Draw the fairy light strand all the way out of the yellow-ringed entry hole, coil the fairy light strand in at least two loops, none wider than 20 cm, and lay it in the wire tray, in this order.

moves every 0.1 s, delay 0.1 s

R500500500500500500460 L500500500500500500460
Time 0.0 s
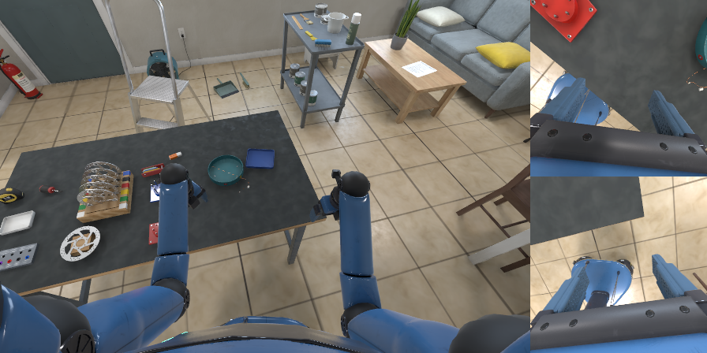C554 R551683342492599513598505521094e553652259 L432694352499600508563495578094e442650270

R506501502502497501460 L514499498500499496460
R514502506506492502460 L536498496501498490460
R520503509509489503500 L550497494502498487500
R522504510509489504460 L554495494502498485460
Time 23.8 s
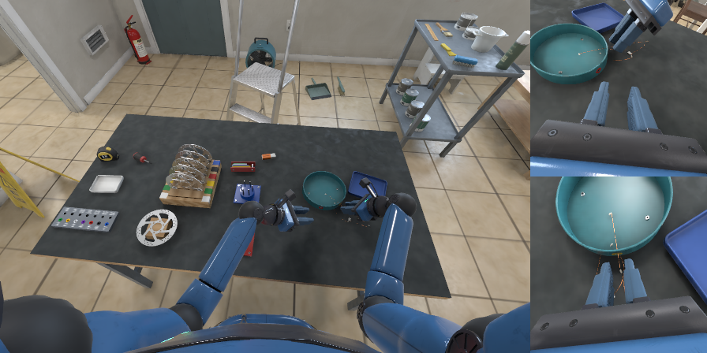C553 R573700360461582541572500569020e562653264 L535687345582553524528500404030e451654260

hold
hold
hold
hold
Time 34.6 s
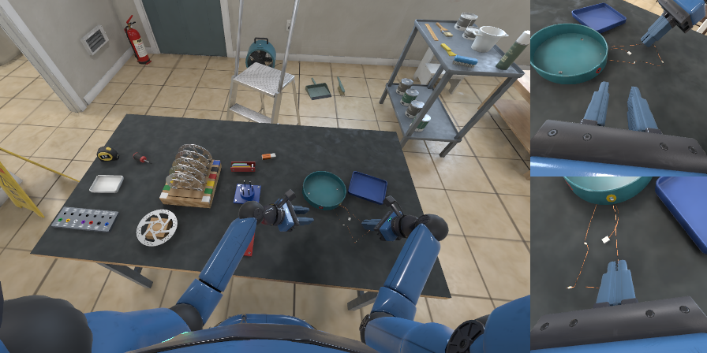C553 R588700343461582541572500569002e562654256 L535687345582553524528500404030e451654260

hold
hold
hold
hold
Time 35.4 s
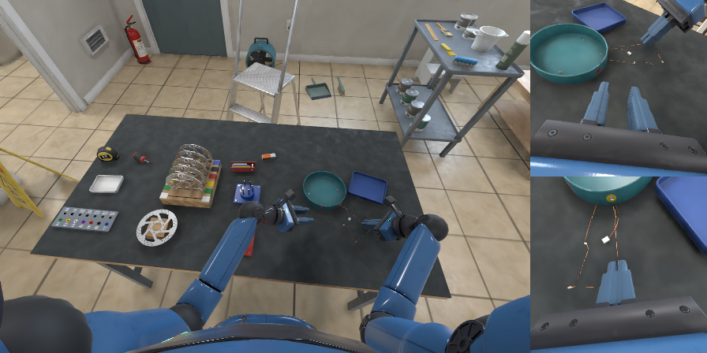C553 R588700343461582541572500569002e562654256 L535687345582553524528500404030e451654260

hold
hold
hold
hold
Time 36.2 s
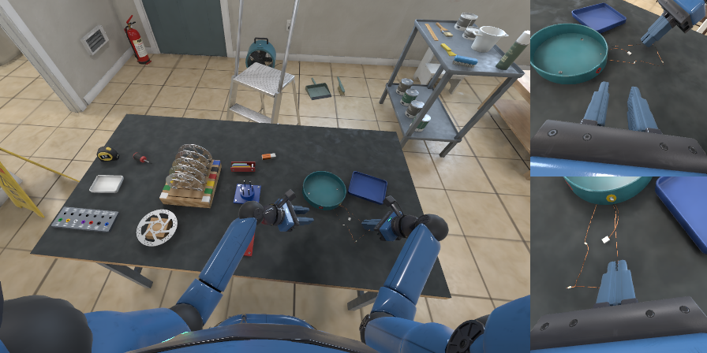C553 R588700343461582541572500569002e562654256 L535687345582553524528500404030e451654260

hold
hold
hold
hold
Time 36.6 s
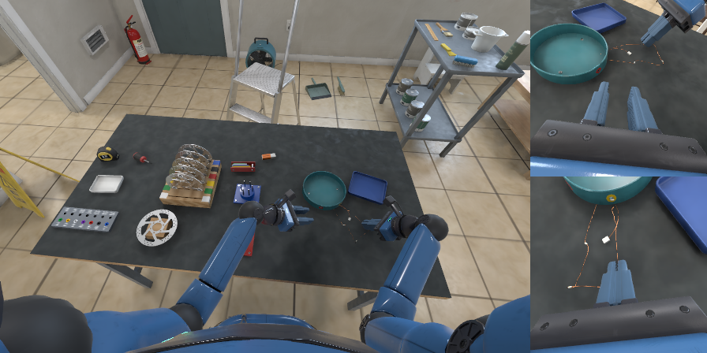C553 R588700343461582541572500569002e562654256 L535687345582553524528500404030e451654260

hold
hold
hold
hold
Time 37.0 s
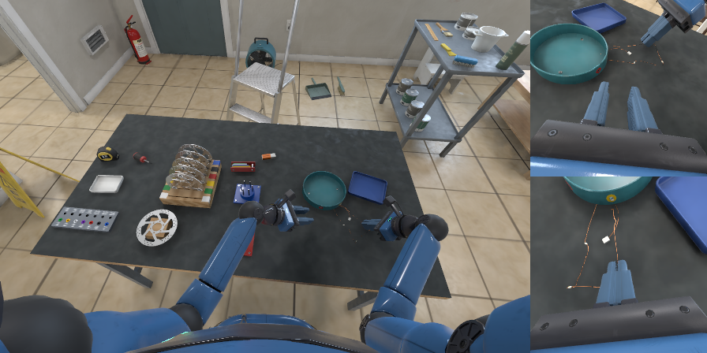C553 R588700343461582541572500569002e562654256 L535687345582553524528500404030e451654260

hold
hold
hold
hold
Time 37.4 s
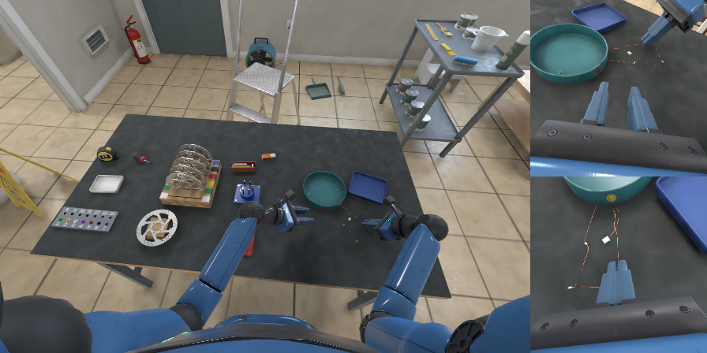C553 R588700343461582541572500569002e562654256 L535687345582553524528500404030e451654260

hold
hold
hold
hold
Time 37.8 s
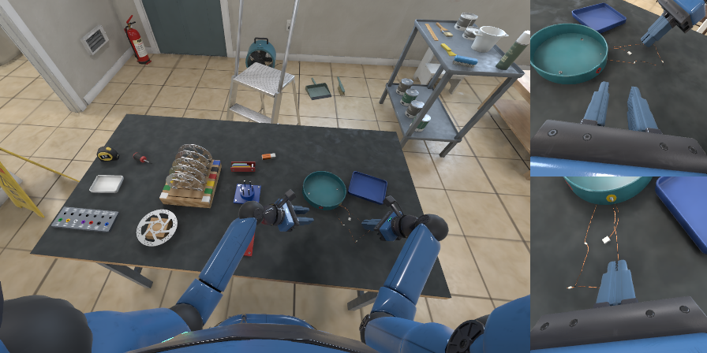C553 R588700343461582541572500569002e562654256 L535687345582553524528500404030e451654260

hold
hold
hold
hold
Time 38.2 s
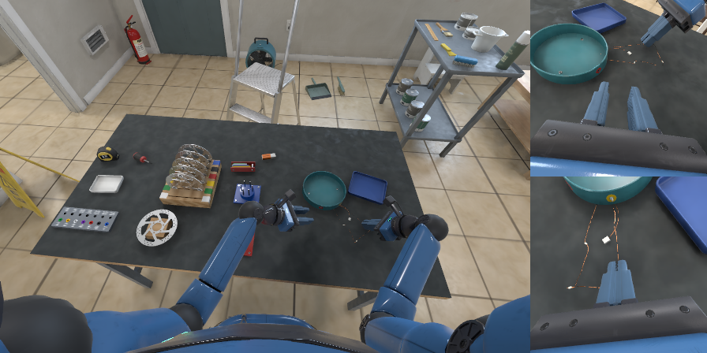C553 R588700343461582541572500569002e562654256 L535687345582553524528500404030e451654260

hold
hold
hold
hold
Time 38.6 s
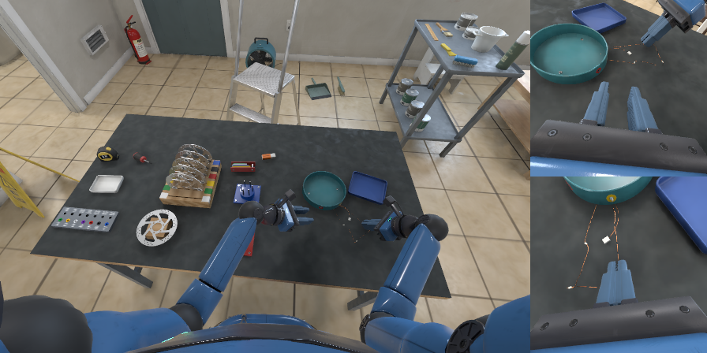C553 R588700343461582541572500569002e562654256 L535687345582553524528500404030e451654260

hold
hold
hold
hold
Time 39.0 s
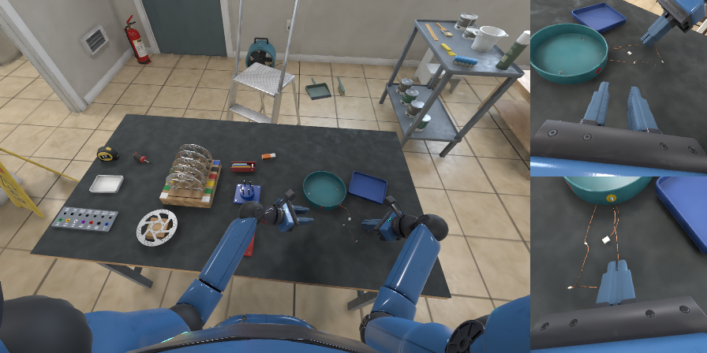C553 R588700343461582541572500569002e562654256 L535687345582553524528500404030e451654260

hold
hold
hold
hold
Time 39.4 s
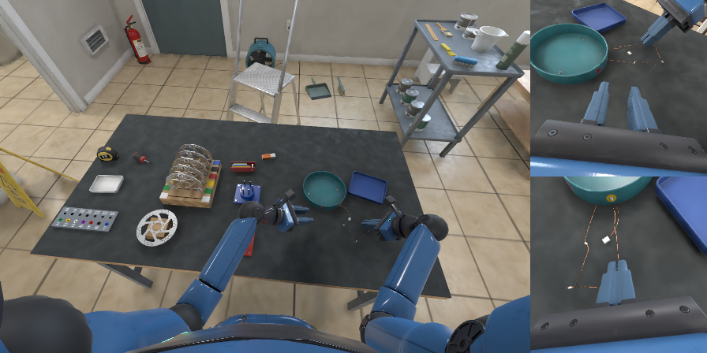C553 R588700343461582541572500569002e562654256 L535687345582553524528500404030e451654260

hold
hold
hold
hold
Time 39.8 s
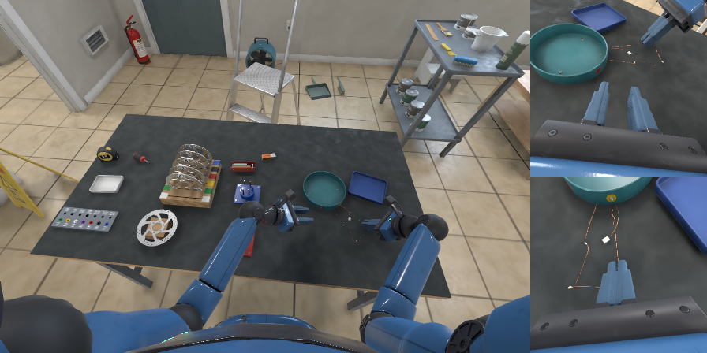C553 R588700343461582541572500569002e562654256 L535687345582553524528500404030e451654260

hold
hold
hold
hold
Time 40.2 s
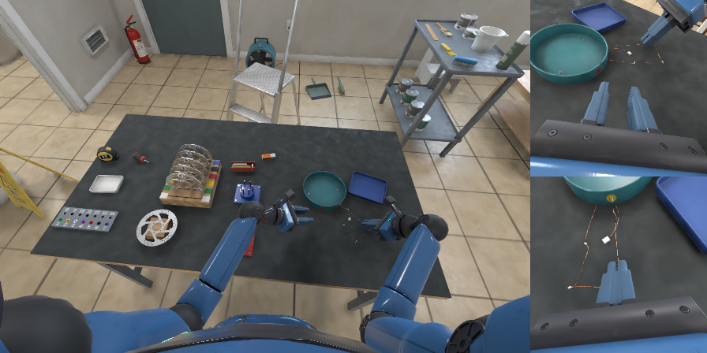C553 R588700343461582541572500569002e562654256 L535687345582553524528500404030e451654260

hold
hold
hold
hold
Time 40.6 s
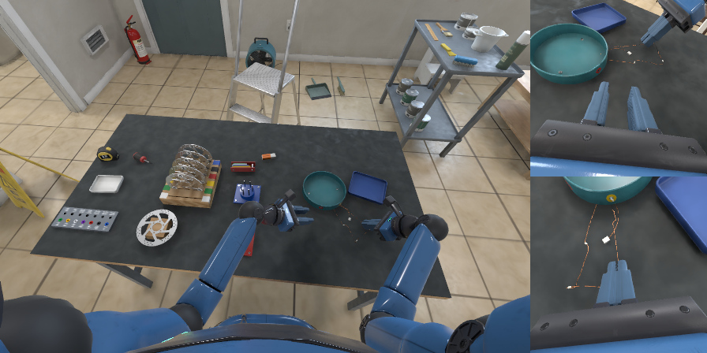C553 R588700343461582541572500569002e562654256 L535687345582553524528500404030e451654260

hold
hold
hold
hold
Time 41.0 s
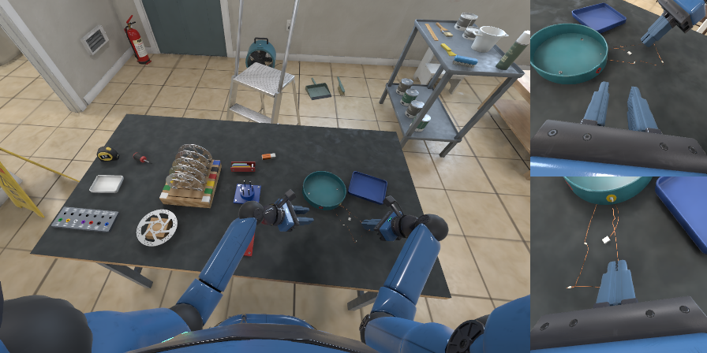C553 R588700343461582541572500569002e562654256 L535687345582553524528500404030e451654260

hold
hold
hold
hold
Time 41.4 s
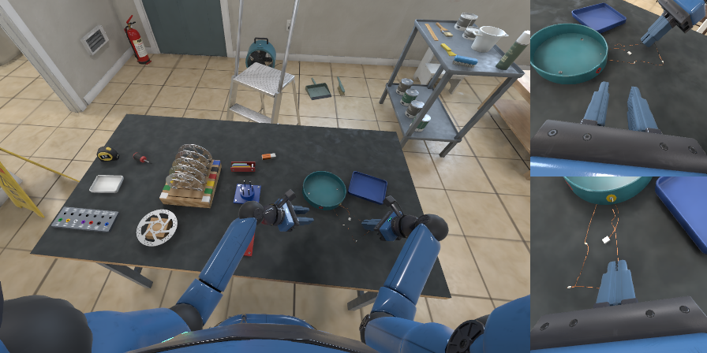C553 R588700343461582541572500569002e562654256 L535687345582553524528500404030e451654260

hold
hold
hold
hold
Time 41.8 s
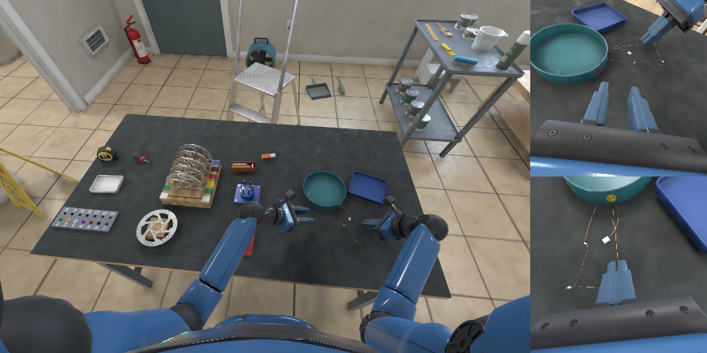C553 R588700343461582541572500569002e562654256 L535687345582553524528500404030e451654260

hold
hold
hold
hold
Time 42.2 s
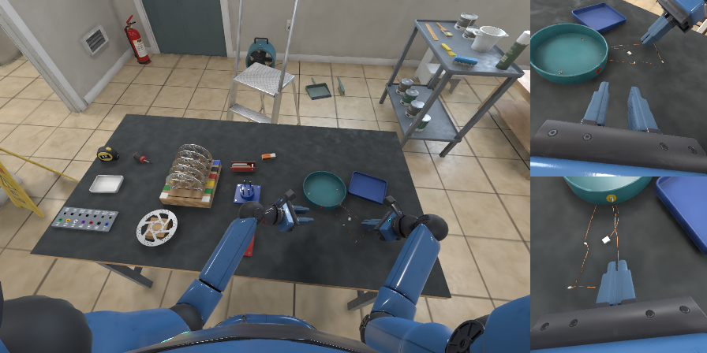C553 R588700343461582541572500569002e562654256 L535687345582553524528500404030e451654260

hold
R496499504502500502500
R493499508504500503500
R492499510504500504500
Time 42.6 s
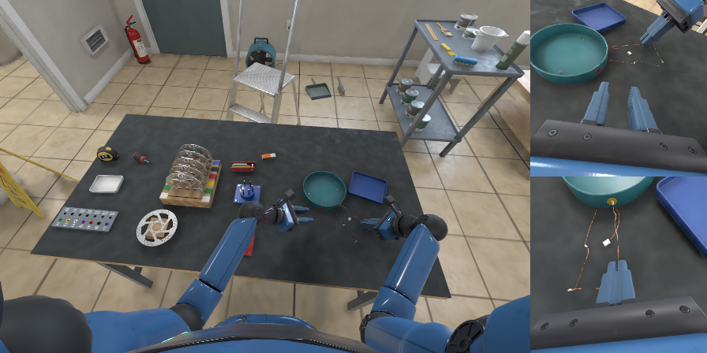C553 R587700345459580543573500569002e562654256 L535687345582553524528500404030e451654260

R492499510504500504500
R495499506
hold
R500500500
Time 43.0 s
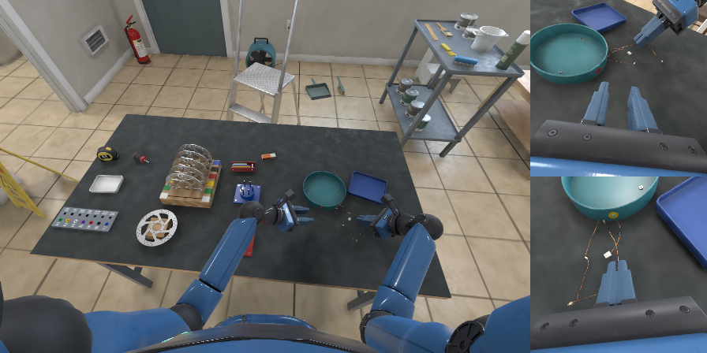C553 R584700348456577546572500569002e562654257 L535687345582553524528500404030e451654260

hold
hold
hold
hold
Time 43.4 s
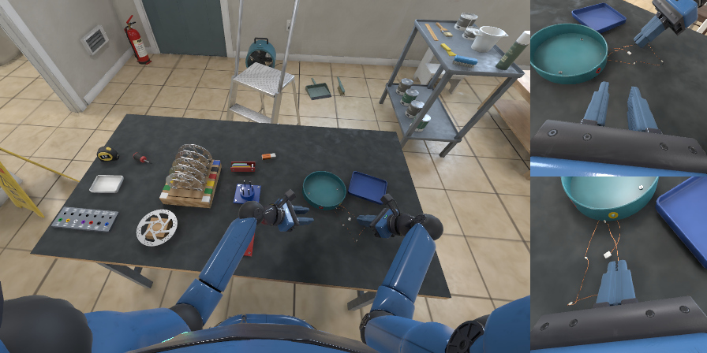C553 R584700348456577546573500569002e562654257 L535687345582553524528500404030e451654260

hold
hold
hold
hold
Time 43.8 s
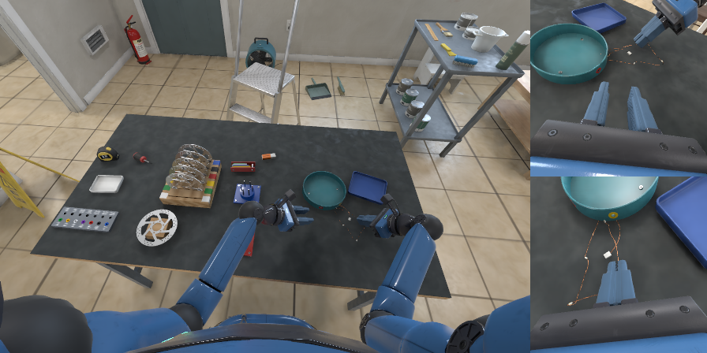C553 R584700348456577546573500569002e562654257 L535687345582553524528500404030e451654260

hold
hold
R504494492502500502500 L506496500507502503500
R508487485504500504500 L512493499515503505500
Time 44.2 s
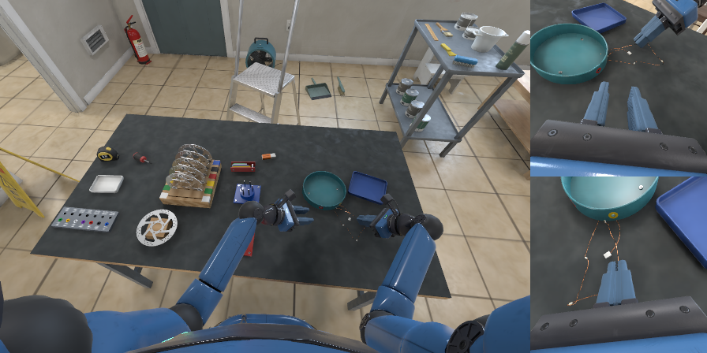C553 R585700348456576547572500569002e562654257 L535686345581553524528501404030e451654260

R505481484506502506500 L514492498518503506500
R499478487507503507500 L514492498517503506500
R497476489508503507500 L514492499517504506500
R496478490507502506500 L513492499518504506500
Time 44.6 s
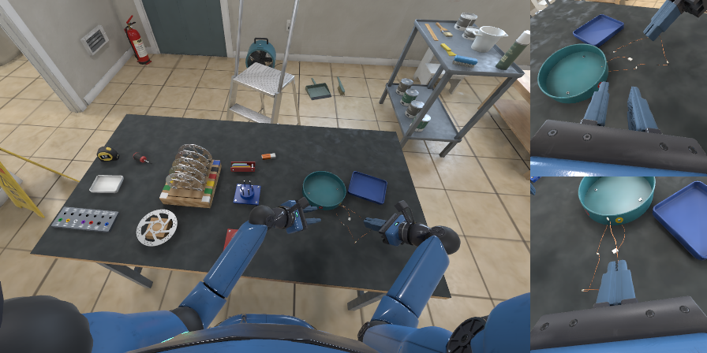C553 R586691341451567555575500566002e560655252 L542683344578553534521529407030e451655258

R497486494505501504500 L514491499517503506500
L515491498517503506500
L516491499517504506500
L517492499517504506500
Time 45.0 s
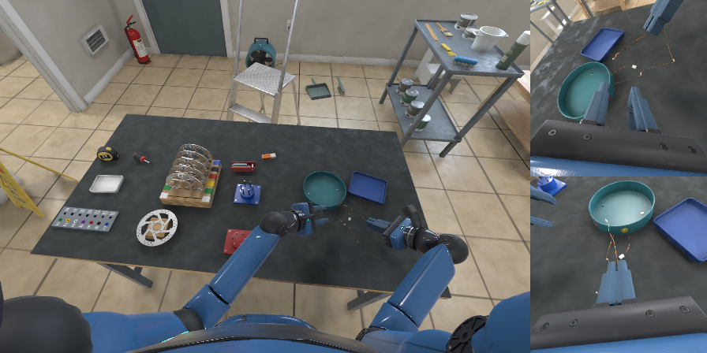C554 R588685336450562561577500564002e559655246 L551679341576550542511554417030e454654256

L516493500517503506500
L514494500517503506500
L512496501517504506500
L511498502517504506500
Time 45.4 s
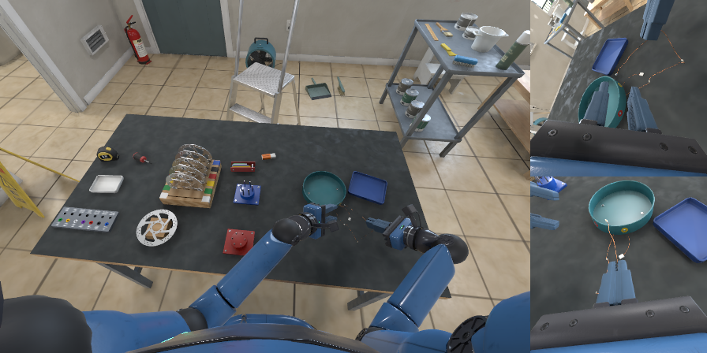C553 R585686339449562560576500565002e558655249 L555677344573545552502575433030e455654257

L509500503516504507500
L508502503515505509500
L507505505515505510500
L507508506515505510500
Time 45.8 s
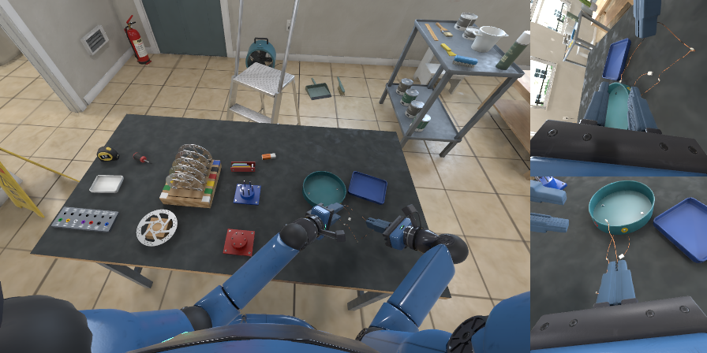C553 R585686339449562560576500565002e558655249 L559677346571540557487588454030e457654258

L507510507514506511500
L507509507513505510500
L504506505508503506500
hold
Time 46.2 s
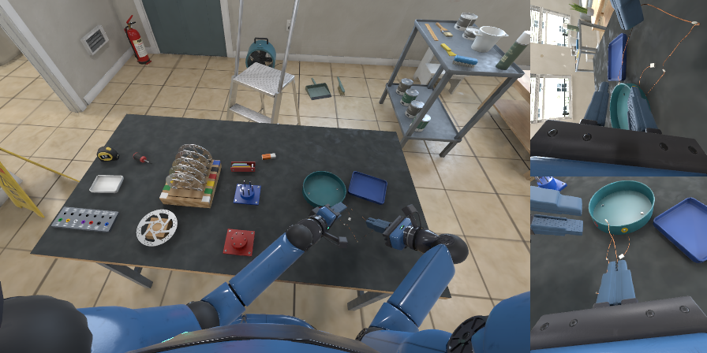C553 R585686339449562560576500565002e558655249 L562681348570539560471592474030e460653261

L500499500
hold
hold
hold
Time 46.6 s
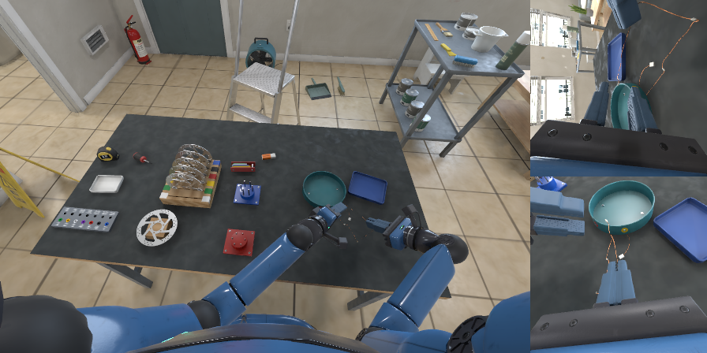C553 R585686339449562560576500565002e558655249 L562681349570539560470592475030e461653261

L500500500
hold
hold
hold
